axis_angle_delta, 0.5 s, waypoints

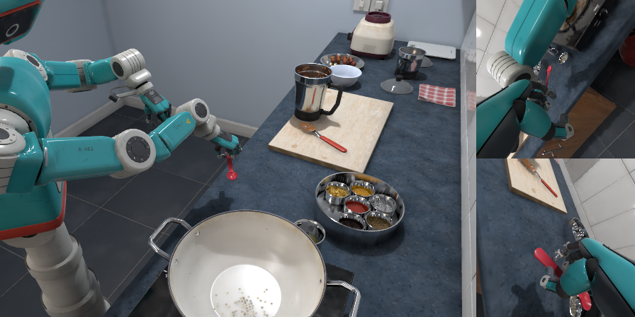R 456 55 100, 3 0 -100, 97 -23 3, 4, tips 12 20 72, 12 38 73, 5 29 42, -7 27 38, -14 27 34. L 298 120 184, 0 -1 -100, -64 77 0, 16, tips 10 -13 72, 11 -48 73, 4 -29 49, -6 -27 43, -14 -26 39. Camera 237 -654 655, 26 76 -60, 95 -32 0

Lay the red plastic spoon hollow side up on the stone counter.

right position: 3.7 -5.9 2.1; rotation: 0.74 -0.30 -0.61 32.2; gripper: 0.0; thumb: 0.1 0.6 -0.3; index: 0.1 -0.5 -0.3; middle: 0.0 0.0 0.0; ring: 0.0 0.0 0.0; little: 0.0 0.0 0.0
left position: 0.0 -0.1 0.1; rotation: 0.83 -0.50 -0.24 0.1; gripper: 1.6; thumb: 0.1 0.0 0.0; middle: 0.0 0.0 0.0; little: 0.0 0.0 0.0
